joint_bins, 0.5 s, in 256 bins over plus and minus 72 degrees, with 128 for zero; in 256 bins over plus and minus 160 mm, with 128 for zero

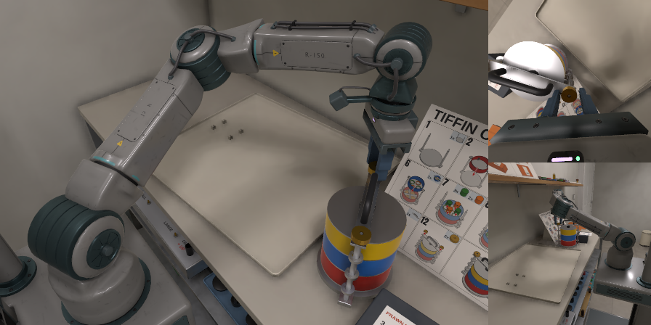R joints -23 65 -96 87 65 97 149, 556 -208 206, 1 0 -100, 60 80 0, 37. Torso joints 515. Base. Camera 55 -482 668, 45 62 -64, 79 -62 -5

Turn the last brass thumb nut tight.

128 124 132 128 124 125 98 79 127 128 128 128
